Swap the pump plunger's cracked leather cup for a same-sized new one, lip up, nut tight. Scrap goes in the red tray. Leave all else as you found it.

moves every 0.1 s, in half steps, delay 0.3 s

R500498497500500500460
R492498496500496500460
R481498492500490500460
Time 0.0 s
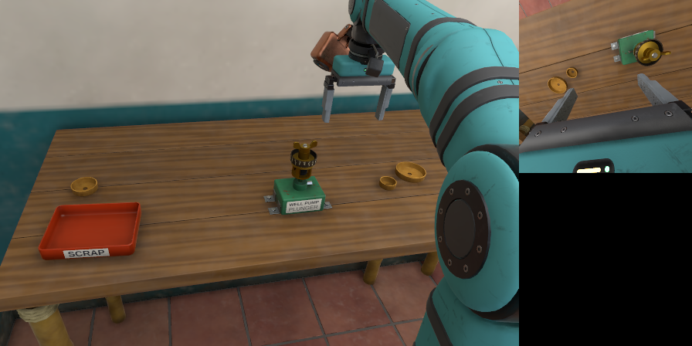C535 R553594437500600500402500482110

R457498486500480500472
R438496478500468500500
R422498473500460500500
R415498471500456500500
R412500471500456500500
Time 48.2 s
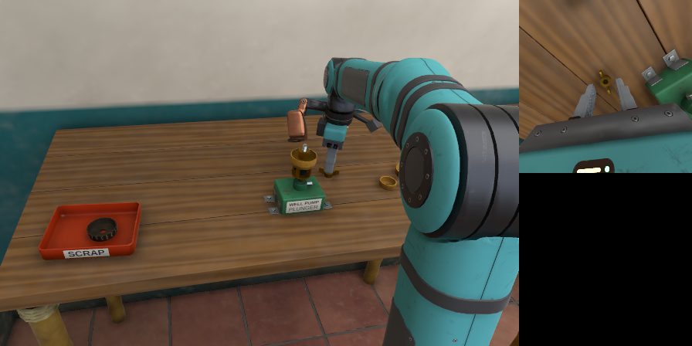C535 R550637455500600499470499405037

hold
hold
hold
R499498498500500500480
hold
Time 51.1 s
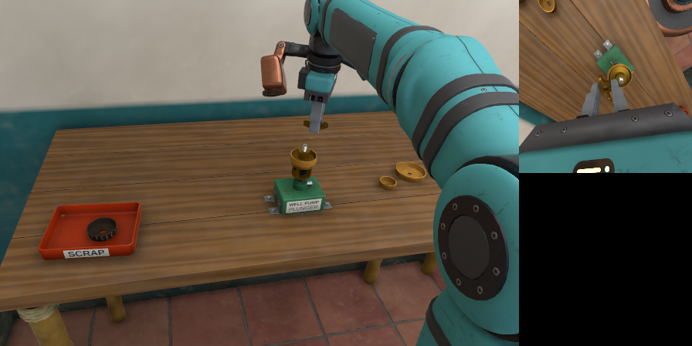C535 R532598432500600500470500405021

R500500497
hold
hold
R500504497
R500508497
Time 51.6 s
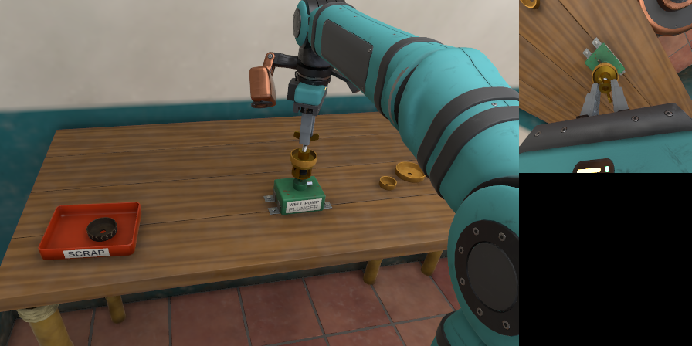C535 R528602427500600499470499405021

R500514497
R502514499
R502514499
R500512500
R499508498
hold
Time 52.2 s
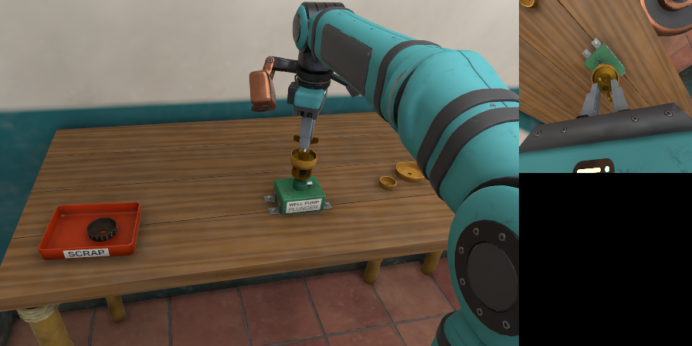C535 R528604427500600499470499405021

hold
R500502497500546500500
R500502497502592499500
R500502497502628499500
R500502497502628499500
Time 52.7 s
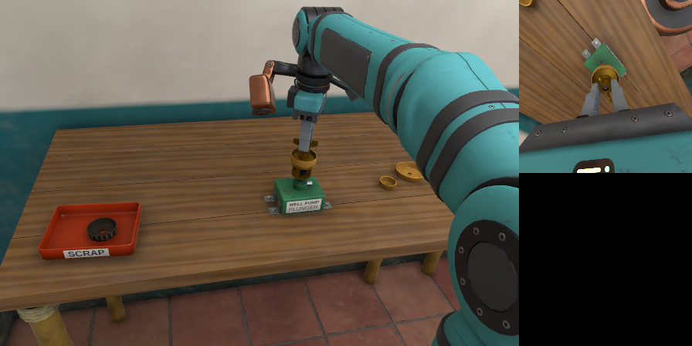C535 R528606427500600499470499405021

R500502497503592500500
R502502499502548499535
hold
hold
hold
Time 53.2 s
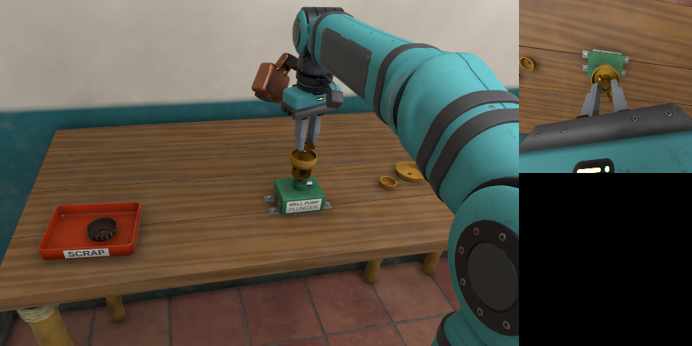C535 R528606427500600500413499451021

hold
hold
hold
hold
hold
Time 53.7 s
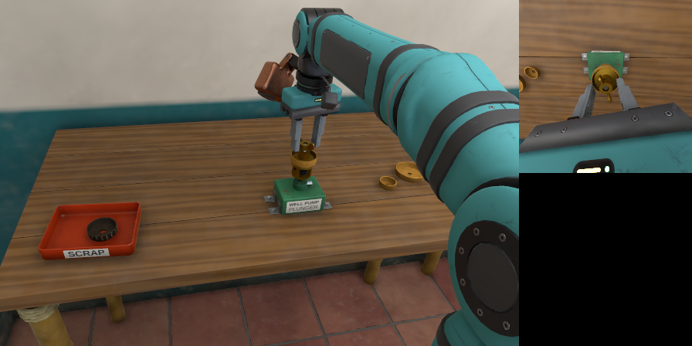C535 R528606427500600500410500457051

R503492503
R506488508
R507488518
R504492527
R506496542501498502500
R512498550500494500500
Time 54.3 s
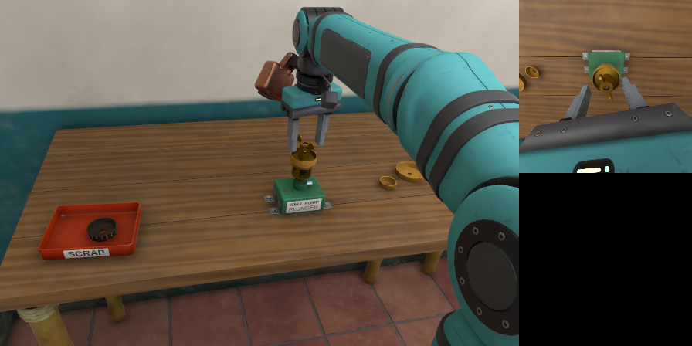C535 R528606428500600500410500457056

R532498546500490500500
R552498530500488500500
R566500496501488502500
R565498463503486500500
R542498435502486499500
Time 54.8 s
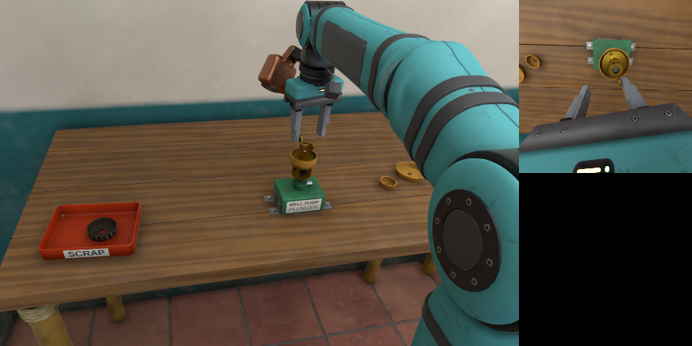C535 R531605436500600500411500454056

R512496423500486497500
R474498436499486498500
R444498460500486500500
R428500500500486500500
R427500534500486500500
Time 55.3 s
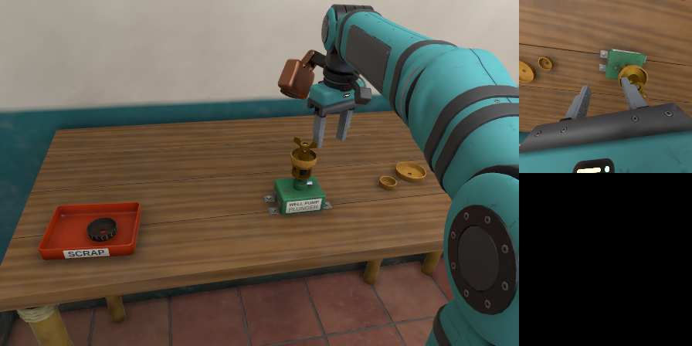C535 R541605429500600500416500446056

R446500564498488501500
R475500577498488501500
R517498569498488501500
R549498545501486502500
R569498506501486502500
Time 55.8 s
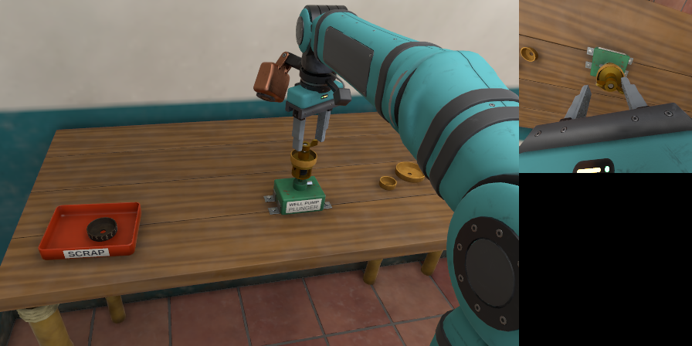C535 R529605430500600500422500438056

R571498473503488500500
R551498443502488499500
R526496427502488499500
R484498433499486498500
R451498452499486498500
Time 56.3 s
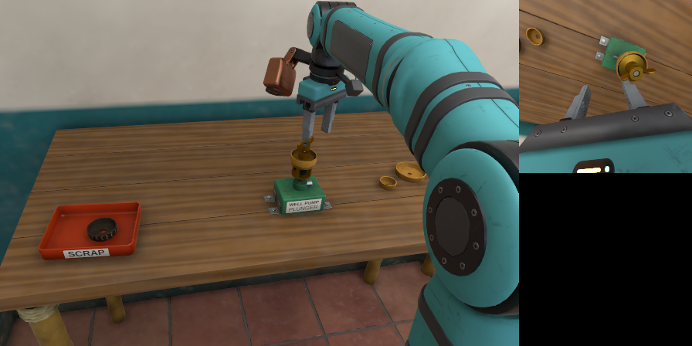C535 R537605438499600500428499430056

R427500490499486498500
R421500520500486500500
R438500553500486500500
R464498570498486501500
R504498569498488501500
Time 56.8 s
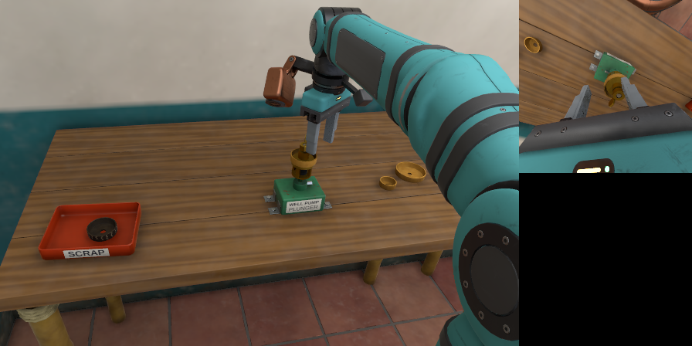C535 R534605427500600500435500424055

R540498553501488502500
R566498518501488502500
R575498485501486502500
R562498452500486500500
R535498433502486499500
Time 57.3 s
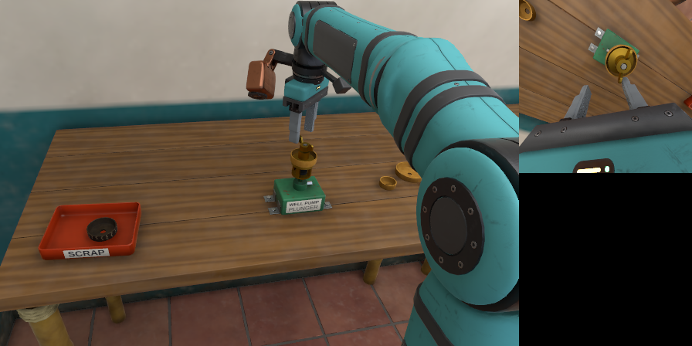C535 R528606439500600499443499418056

R496498431502488499500
R457498444502488499500
R429498475500486500500
R417498508499486498500
R429500542498486501500
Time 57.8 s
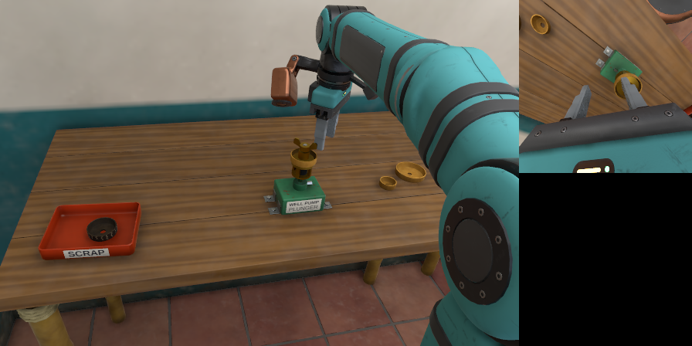C535 R538606431499600500452500412055

R452500562498488501500
R496500568498488501500
R531498557500488500500
R562498529501486502500
R576498498501486502500
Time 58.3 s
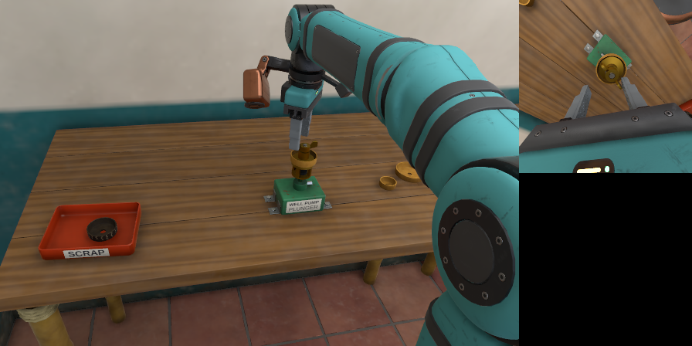C535 R524606434500600500461500408056

R569498462503488500500
R546496439502488499500
R504498432502488499500
R468498441499488498500
R444498463
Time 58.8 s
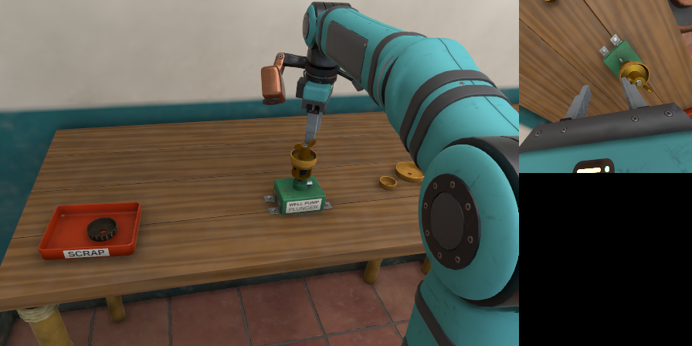C535 R535606439499600500470499405056

R440498487
R451498503
R465498508
R489498493
R508498478501500502500
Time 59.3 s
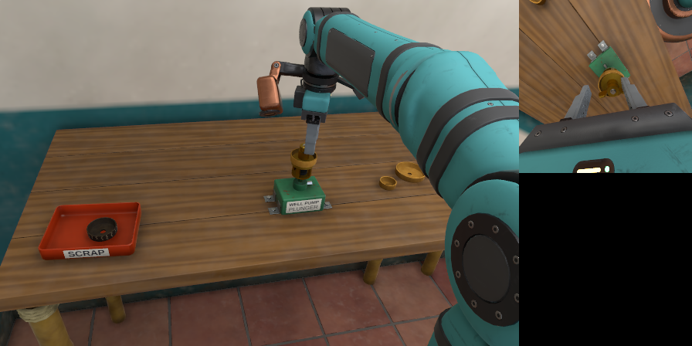C535 R530606429500600500477500403055

R515498475
hold
hold
hold
R500498497
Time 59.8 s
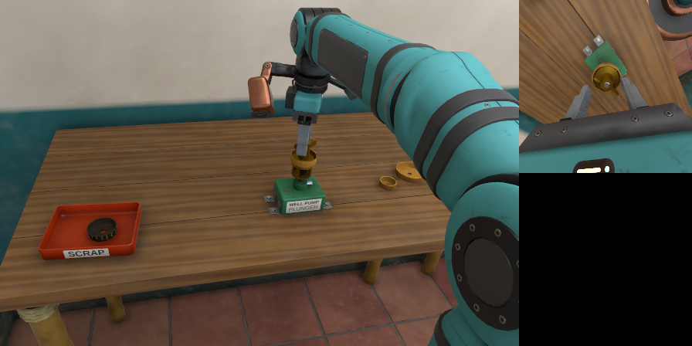C535 R527606427500600500477500403056

R500498497500500500473
R500498497500508500500
R500498497500516500500
R500496497500532500500
R500496497500546500500
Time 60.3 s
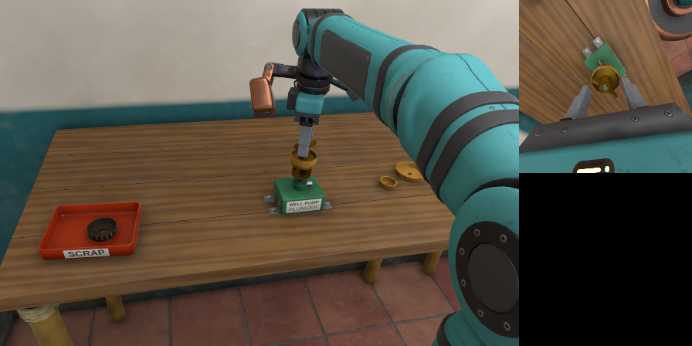C535 R528606427500600500477500403052

R500498497500556500500
R502498499500558500500
R502498499500558500500
R502498499500558500500
R500498497500558500500
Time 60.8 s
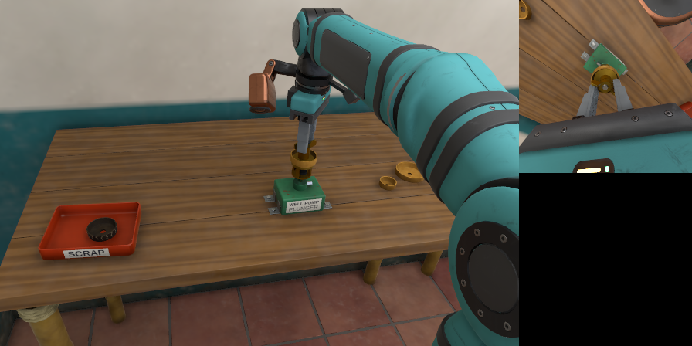C535 R528606427500600500454500411029

R500498497502556499500
R500498497502556499500
R500498497502558499500
R500498497500560500500
R500498497500558500500
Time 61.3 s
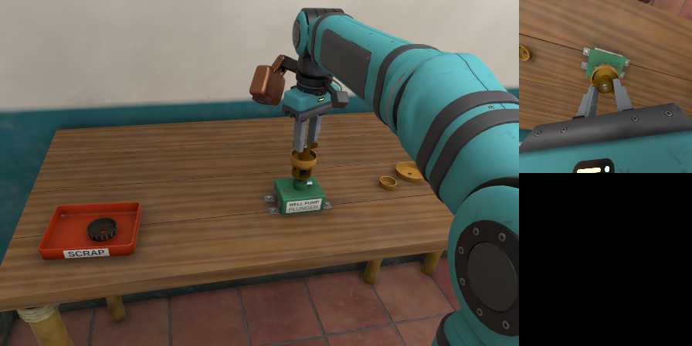C535 R528606427500600500421499439029

R500498497500548500500
R500498497500536500500
R500498497500528500500
R500498497500494500500
hold
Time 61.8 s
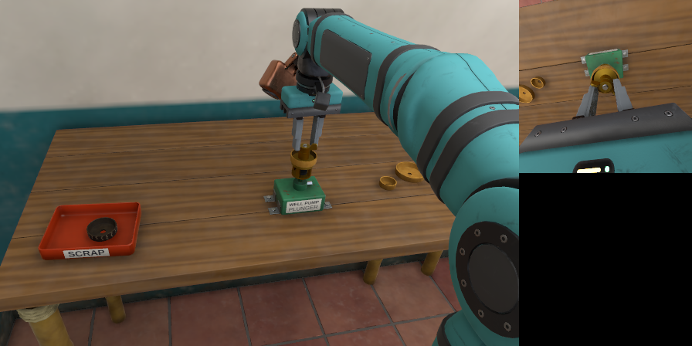C535 R528606427500600500403500474029

hold
hold
hold
R500498500500502500514
R502496499
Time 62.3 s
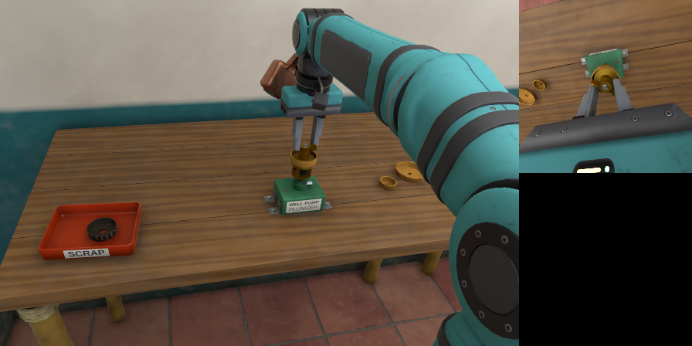C535 R528606427500600500403500475029

R500488497
R500474497
R500448497
R500426500
R500410500
R499410498
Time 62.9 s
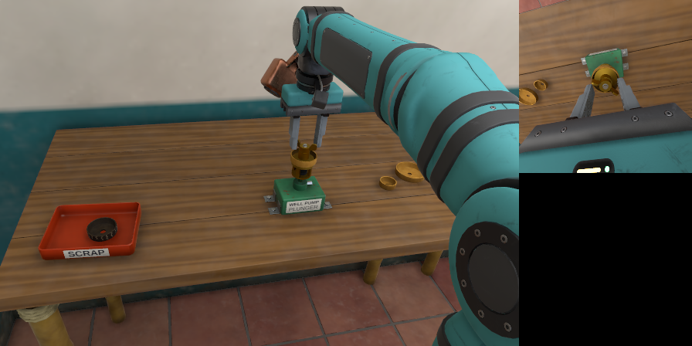C535 R528605427500600500403500476043

R500428497
R500450497
R502474499
hold
R500496497
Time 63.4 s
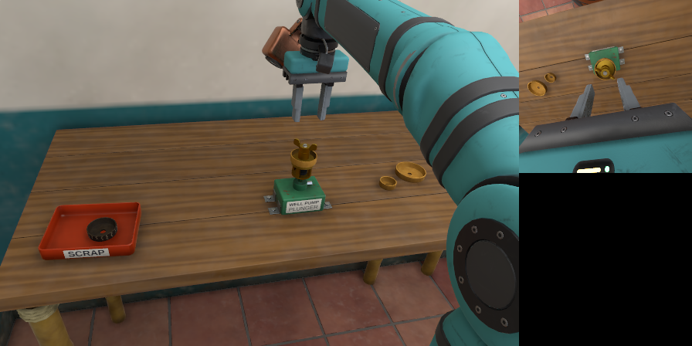C535 R528588427500600500403500476043

hold
hold
hold
hold
hold
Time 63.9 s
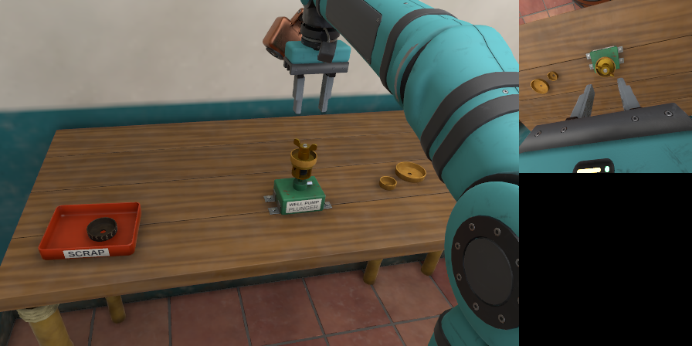C535 R528585427500600500403500476043

hold
hold
hold
hold
hold
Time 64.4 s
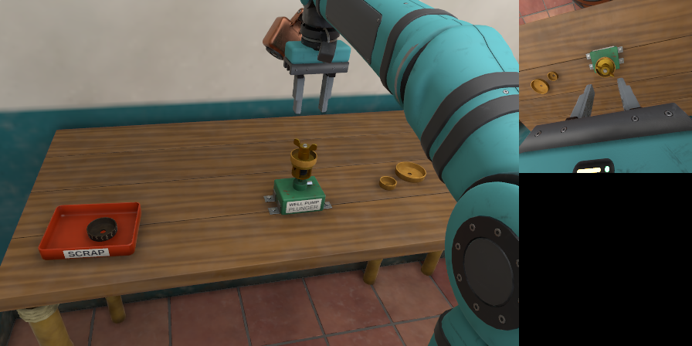C535 R528585427500600500403500476043

done
